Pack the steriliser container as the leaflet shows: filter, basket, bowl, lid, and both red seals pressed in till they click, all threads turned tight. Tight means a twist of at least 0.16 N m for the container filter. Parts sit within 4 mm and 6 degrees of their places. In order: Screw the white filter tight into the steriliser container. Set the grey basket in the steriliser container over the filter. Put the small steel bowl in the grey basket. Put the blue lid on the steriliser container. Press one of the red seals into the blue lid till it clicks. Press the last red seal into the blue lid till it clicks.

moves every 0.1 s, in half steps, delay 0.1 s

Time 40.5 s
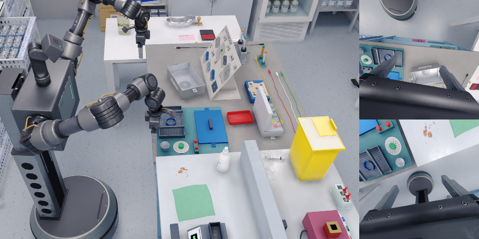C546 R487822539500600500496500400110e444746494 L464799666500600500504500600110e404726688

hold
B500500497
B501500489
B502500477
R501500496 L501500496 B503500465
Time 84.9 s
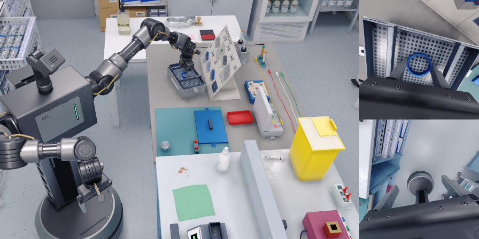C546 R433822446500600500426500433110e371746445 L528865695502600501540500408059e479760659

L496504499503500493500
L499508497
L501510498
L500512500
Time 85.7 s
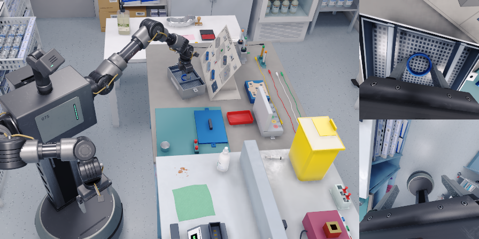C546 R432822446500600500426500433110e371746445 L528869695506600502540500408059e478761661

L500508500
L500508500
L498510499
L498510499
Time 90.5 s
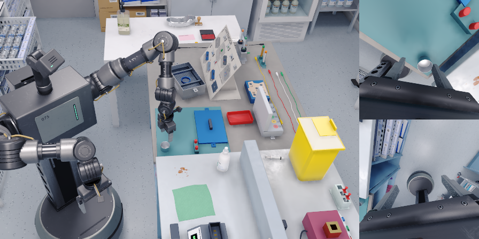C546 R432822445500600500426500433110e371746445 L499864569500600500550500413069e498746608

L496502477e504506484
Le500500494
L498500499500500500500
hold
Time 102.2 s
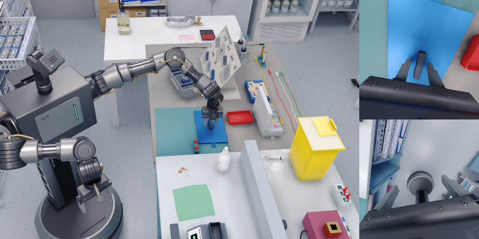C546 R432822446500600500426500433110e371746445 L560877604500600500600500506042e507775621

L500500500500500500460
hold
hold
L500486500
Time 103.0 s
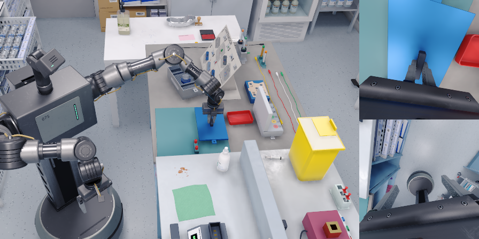C546 R433822446500600500426500433110e371746445 L561869604500600500600500506016e506771622

L475438565500492500500
L469466593500488500500
L465482602499488502500
L465490604499488502500e459504581
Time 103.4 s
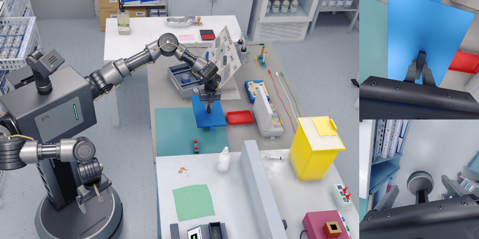C546 R432822445500600500426500433110e371746445 L555857619501600500599499512016e499765634

L463490604502488501500
L462488601502490501500
L461488603502490501500
L462490605500488500500
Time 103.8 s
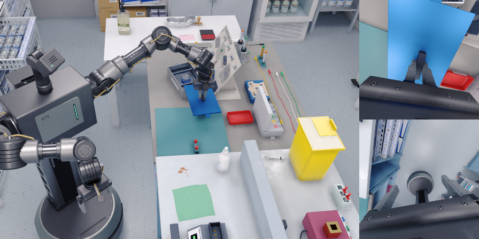C546 R432822445500600500426500433110e371746445 L548855640500600499598500520016e491766649

L463490608500488500500
L464488606502488501500
L463486604503488499500
L463486604503488499500
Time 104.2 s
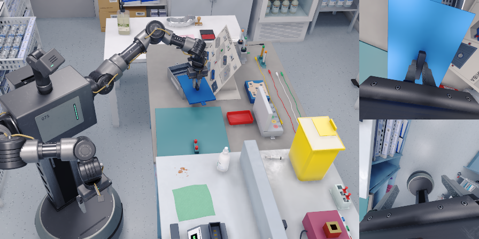C546 R432822446500600500426500433110e371746445 L540854662500600499596500528016e481764659

L464486602502490501500
L465486602502490501500
L467488599500488500500
L469498587500490500500
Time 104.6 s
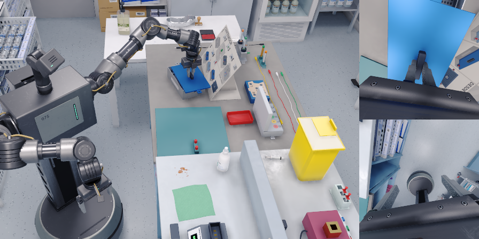C546 R432822446500600500426500433110e371746445 L532852683500600500594500535016e475762664

L474514567500492500500
L484526541
L493530519502498501500
L499524504
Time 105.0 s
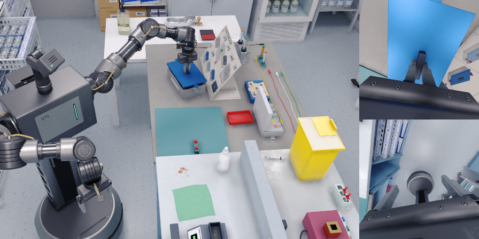C546 R432822446500600500426500433110e371746445 L528855695500600499592500540016e473765667

hold
hold
L498496499
hold
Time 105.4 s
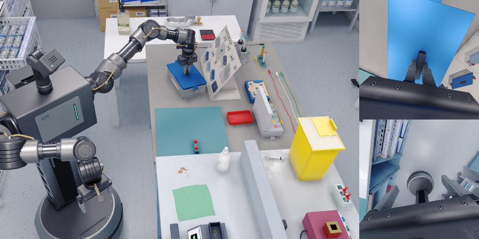C546 R432822446500600500426500433110e371746445 L528858696500600500592500540016e473767667

L498498499
L498502499
L497506501501502498500
L498508499
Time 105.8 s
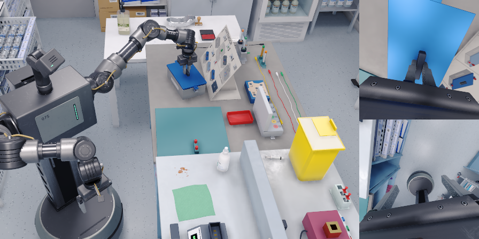C546 R433822446500600500426500433110e371746445 L528859696500600500592500540016e473768668

L498508499
L498508499
L498508499
L498508499
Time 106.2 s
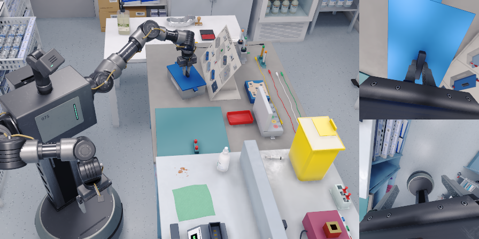C546 R432822446500600500426500433110e371746445 L528861696500600500592500539016e473769668

L500508500
hold
L498498499
hold
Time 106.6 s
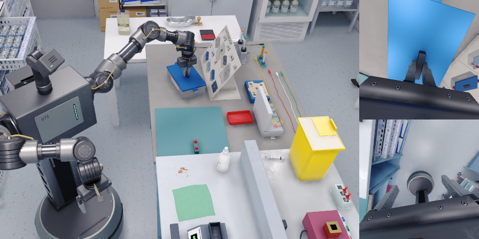C546 R432822445500600500426500433110e371746445 L528862696500600500592500539016e473770668

hold
hold
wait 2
L500498500500500500520
hold
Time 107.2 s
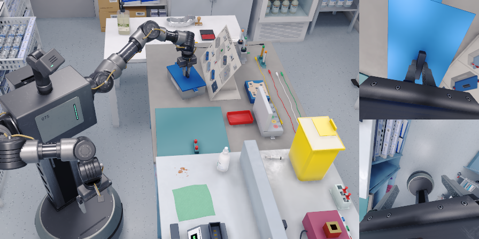C546 R432822446500600500426500433110e371746445 L528862696500600500592500539016e473769669

hold
hold
L498498499
L499478497
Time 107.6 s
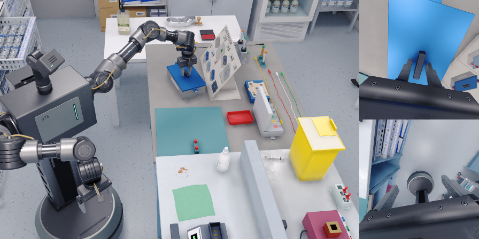C546 R432822446500600500426500433110e371746445 L528862696500600500592500539036e473769668

L500454494
L501446464
L503454430
L506474406
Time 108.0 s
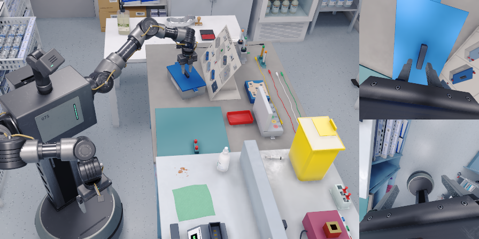C546 R432822446500600500426500433110e371746445 L528854691500600500592500539036e472764668

L508494394
L508504388
L509506386
L507506387
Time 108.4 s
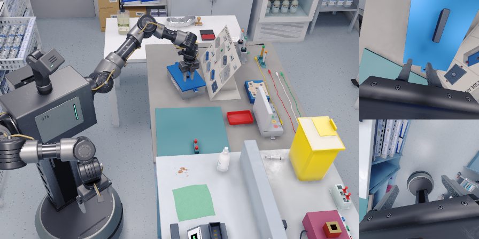C546 R432822446500600500426500433110e371746445 L530852669500600501592499539036e470761667

L507504385
L507504385
L508506388e537506471
L508506390e541496460
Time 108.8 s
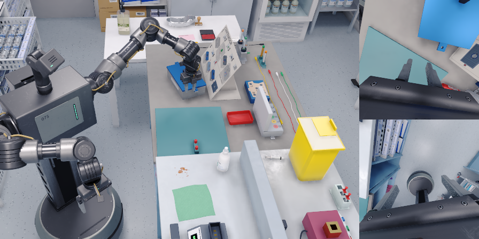C546 R432822445500600500426500433110e371746445 L532853645500600501592499539036e475763664

L508506388e543496454
L507506385e546504451
L507504387e547498443
L509504386e548498437
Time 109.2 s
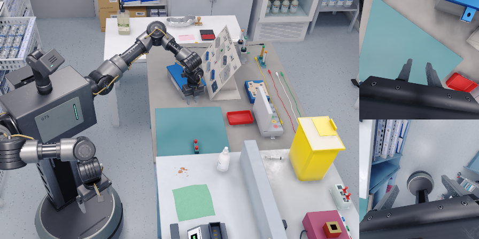C546 R432822445500600500426500433110e371746445 L534854622500600501592500539036e485763655

L509504386e546494430
L509504386e542488422
L509502386e537480414
L509502386e534478406
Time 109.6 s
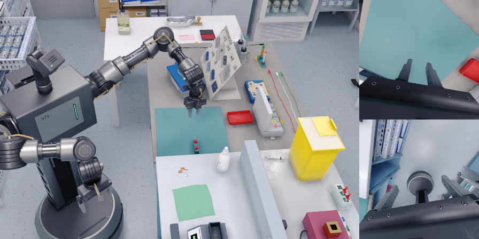C546 R432822446500600500426500433110e371746445 L536855598500600501592500540036e495761640

L509504386
L508514394
L508526411
L506534445
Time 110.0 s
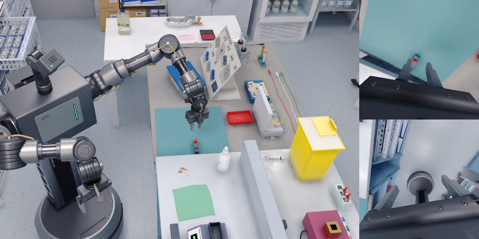C546 R432822445500600500426500433110e371746445 L538858576500600501592500540036e502758620

L504534478
L501522496
L502508501
L500500500498500499500
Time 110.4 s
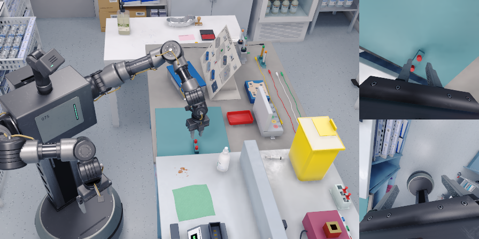C546 R432822446500600500426500433110e371746445 L538864571500600500592500539036e505761612

L500498500
hold
L502510501
L502534501
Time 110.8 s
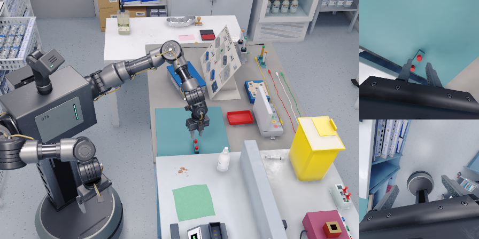C546 R432822445500600500426500433110e371746445 L538864571500600500592500539036e505761613

L500548500
L500548500
L500534500
hold
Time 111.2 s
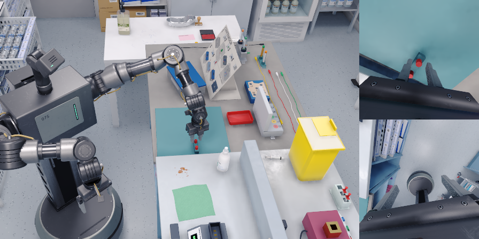C546 R432822445500600500426500433110e371746445 L539873571500600500592500539036e507766611

hold
hold
L500500500500500500464
hold
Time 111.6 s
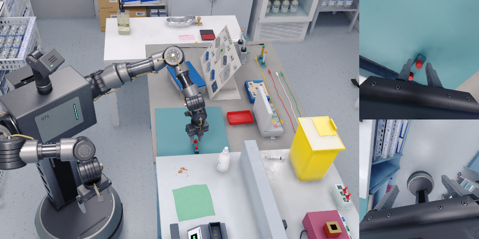C546 R432822446500600500426500433110e371746445 L538874571500600500592500539036e507767611

hold
hold
hold
hold
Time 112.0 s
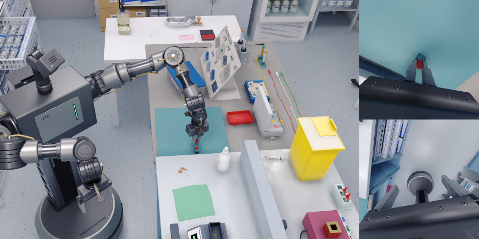C546 R432822445500600500426500433110e371746445 L539874571500600500592500539014e507767610

L500488500
L499466502
L500448517
L500438545
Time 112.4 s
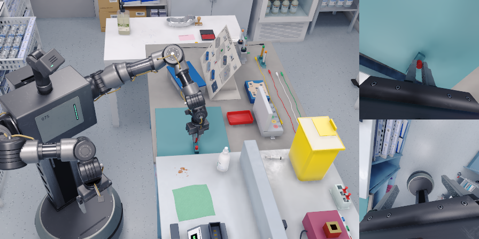C546 R433822445500600500426500433110e371746445 L539870571500600500592500539014e507765611

L502446574
L504464596
L506478609
L505484611
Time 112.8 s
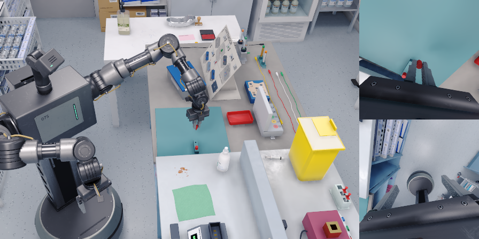C546 R432822446500600500426500433110e371746445 L539860587500600499592500539014e501761625

L506484609
L504484608
L503482610
L503482610
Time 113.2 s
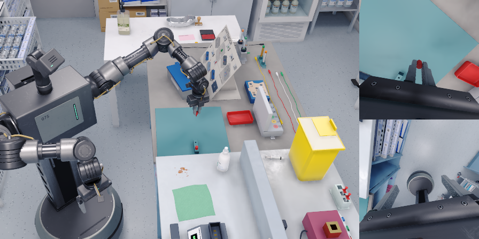C546 R432822445500600500426500433110e371746445 L540857610500600499592500539014e494765643

L506482609e463484542
L506484609
L506482609
L503482610
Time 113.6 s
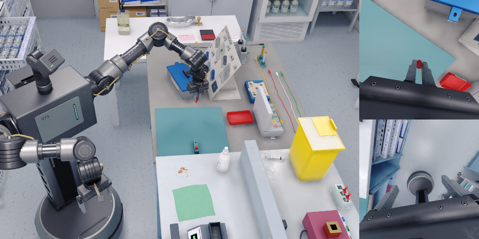C546 R432822446500600500426500433110e371746445 L540854632500600499592501539014e487763653

L505480611
L505482605
L505490594
L504508574
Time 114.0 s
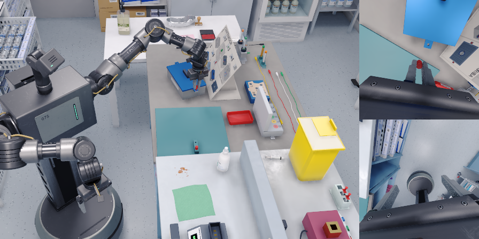C546 R432822446500600500426500433110e371746445 L541850655500600499592500539014e482760657

L502524552
L501532526
L500528506
L500514500
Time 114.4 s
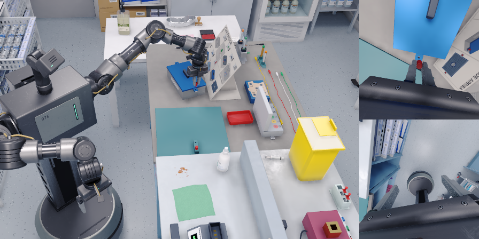C546 R432822446500600500426500433110e371746445 L541855664500600500592500539014e482763658

hold
hold
hold
L500500500
L500504500
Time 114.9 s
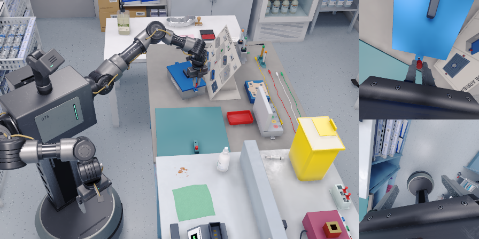C546 R432822445500600500426500433110e371746445 L541856664500600500592500539014e482764658

L498508499
L498510499
L498510499
L501510498500498500500
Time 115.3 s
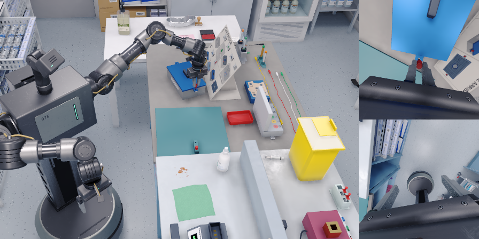C546 R432822446500600500426500433110e371746445 L541857664500600500592500539014e482765659

L501510498
L500510500
L498510499
L498510499
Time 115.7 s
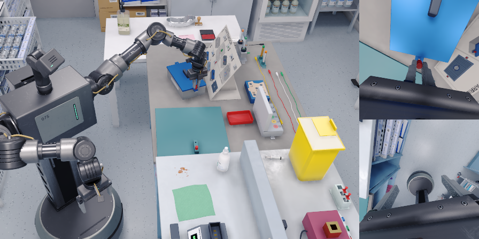C546 R432822446500600500426500433110e371746445 L541860664500600500592500540014e483766659

L500510500
L500508500
hold
hold
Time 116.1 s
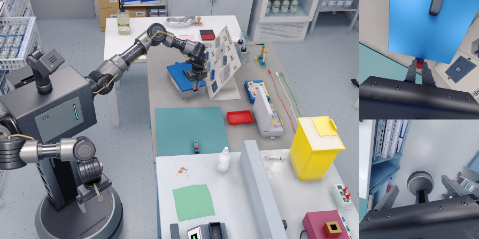C546 R432822446500600500426500433110e371746445 L541862664500600500592500540014e483768659

hold
L500506500
L500514500
L500520500
L500524500
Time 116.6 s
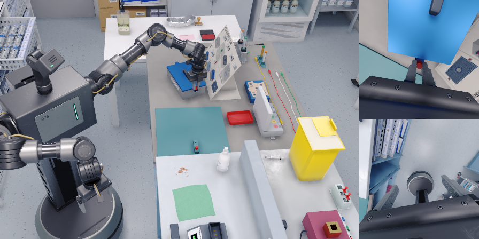C546 R432822445500600500426500433110e371746445 L541862664500600500592500540014e483768659

L500526500
L500524500
L500514500
L500506500
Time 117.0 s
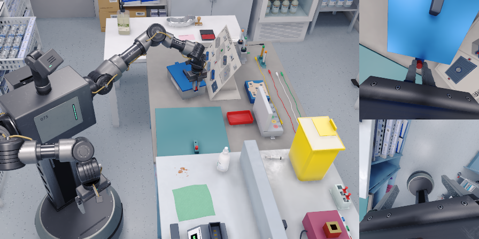C546 R432822445500600500426500433110e371746445 L541862664501600500591499540014e483769659

L500504500
hold
hold
hold
L500510500
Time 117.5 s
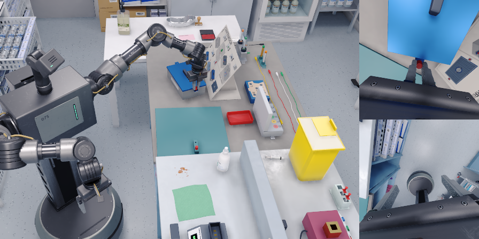C546 R432822445500600500426500433110e371746445 L541862664500600500592500540014e483768659

L500514500
L500520500
L500526500
L500532500
L500538500
